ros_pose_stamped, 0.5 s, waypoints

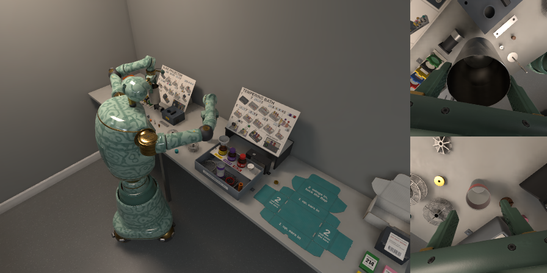R 571 -70 948, 0 0 -100, 97 -23 0, 69. L 359 401 1070, 0 1 -100, -63 -77 0, 86. Base. Camera -144 -1205 2008, 39 65 -65, 86 -51 0
right_pose: {position: {x: 0.5706, y: -0.0696, z: 0.9482}, orientation: {x: 0.783, y: 0.622, z: -0.001, w: 0.002}}
right_gripper: {position: 0.0695}
left_pose: {position: {x: 0.3591, y: 0.4008, z: 1.0700}, orientation: {x: -0.942, y: 0.335, z: 0.003, w: 0.002}}
left_gripper: {position: 0.0861}
base: {forward: 0.0000, left: 0.0000, turn_left: 0.000}

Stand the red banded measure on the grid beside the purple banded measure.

right_pose: {position: {x: 0.5720, y: -0.0676, z: 0.8868}, orientation: {x: 0.783, y: 0.622, z: -0.001, w: 0.002}}
left_pose: {position: {x: 0.3590, y: 0.4007, z: 1.0708}, orientation: {x: -0.942, y: 0.335, z: 0.003, w: 0.002}}
left_gripper: {position: 0.0791}
base: {forward: 0.0000, left: -0.0001, turn_left: 0.000}
